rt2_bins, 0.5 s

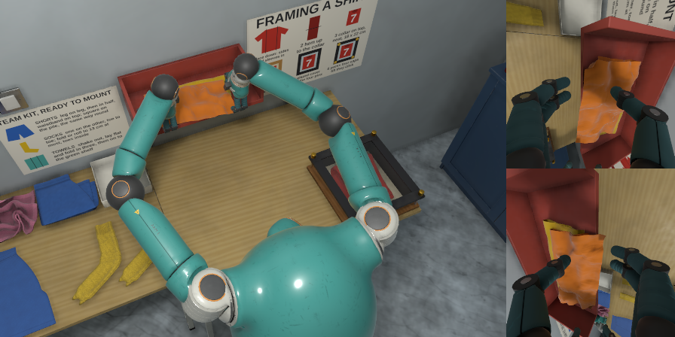R 628 -78 418, 44 2 -90, -90 -2 -44, 58, tips 0 -38 145, 12 37 147, -12 37 146. L 635 150 417, 44 0 -90, 90 0 44, 59, tips 0 38 146, 12 -38 147, -12 -38 147. Base. Camera -374 307 1491, 53 -25 -81, -41 -91 1

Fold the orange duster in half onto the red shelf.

0 126 128 139 128 125 128 136 128 128 128 128 128 128 128 128 128 123 128 138 127 124 128 134 128 128 128 128 128 128 128 128 128 128 128 128
